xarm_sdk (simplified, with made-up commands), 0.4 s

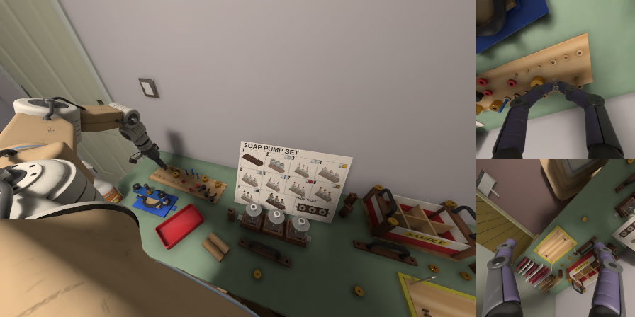R 282 -314 356, 0 0 -100, 50 87 0, 126, tips 0 -74 146, 0 74 147. L 299 678 71, 19 0 -98, 4 100 1, 6, tips 0 12 146, 0 -11 146. Base. Head 38 42. Camera 89 53 622, 59 45 -67, 61 -79 0
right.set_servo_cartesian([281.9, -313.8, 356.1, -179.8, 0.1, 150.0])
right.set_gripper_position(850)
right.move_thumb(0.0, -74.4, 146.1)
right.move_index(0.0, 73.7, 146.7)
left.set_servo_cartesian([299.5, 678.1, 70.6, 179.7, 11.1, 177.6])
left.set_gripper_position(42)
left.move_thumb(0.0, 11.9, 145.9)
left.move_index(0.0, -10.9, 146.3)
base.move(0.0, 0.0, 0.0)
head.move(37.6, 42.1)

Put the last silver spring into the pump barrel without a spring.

right.set_servo_cartesian([282.5, -313.9, 356.0, -179.8, 0.1, 150.0])
right.move_index(0.0, 73.6, 146.8)
left.set_servo_cartesian([318.5, 579.4, 92.9, 180.3, 10.9, 171.9])
left.set_gripper_position(0)
left.move_thumb(0.0, 3.3, 142.6)
left.move_index(0.0, 1.6, 140.5)
